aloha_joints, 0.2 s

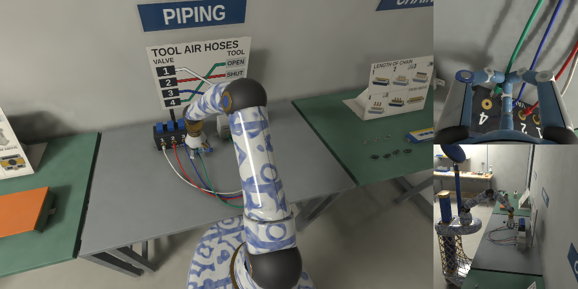R joints 5 47 20 93 -23 41 -63, 576 82 887, 6 0 -100, 1 100 0, 1, tips 0 -11 132, 8 5 132, -3 5 131. Torso joints 585. Base. Camera 15 132 1605, 63 -16 -76, -25 -97 0
[0.083, 0.824, 0.349, 1.620, -0.410, 0.713, -1.095, 0.01, 0.000, -0.011, 0.132, 0.008, 0.005, 0.132, -0.003, 0.005, 0.131, 0.585, 0.000, 0.000, 0.000]

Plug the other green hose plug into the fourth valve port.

[0.080, 0.823, 0.347, 1.622, -0.413, 0.708, -1.094, 0.05, 0.000, 0.005, 0.120, -0.012, -0.007, 0.113, 0.014, -0.008, 0.112, 0.585, 0.000, 0.000, 0.000]
